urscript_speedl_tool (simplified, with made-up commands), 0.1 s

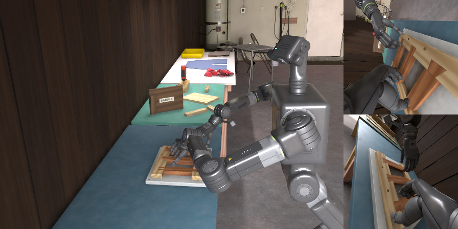R 125 781 1656, -26 97 -2, -75 -21 -63, 51, tips 16 14 124, 21 80 125, 4 80 125, -12 81 122, -28 83 110. L -8 765 1499, -55 82 12, -22 -1 -98, 53, tips 14 -13 124, 21 -80 125, 4 -81 125, -13 -81 121, -27 -82 110. Base. Camera 842, -1 34 94, 100 4 0

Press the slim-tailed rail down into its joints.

right: speedl(in_tool([-0.001, -0.003, 0.000, 0.00, 0.00, 0.00]), a=5)
right: rq_move(106)
right: set_thumb([-0.003, 0.009, 0.001])
right: set_index([0.000, 0.000, 0.000])
right: set_middle([0.000, 0.000, 0.000])
right: set_ring([0.000, 0.000, 0.000])
right: set_little([0.000, 0.000, 0.000])
left: speedl(in_tool([-0.107, -0.103, 0.088, 0.00, 0.00, 0.09]), a=5)
left: rq_move(114)
left: set_thumb([0.000, 0.000, 0.000])
left: set_index([0.000, 0.000, 0.000])
left: set_middle([0.000, 0.000, 0.000])
left: set_ring([0.000, 0.000, 0.000])
left: set_little([0.000, 0.000, 0.000])
set_base([0.000, 0.000, 0.00])
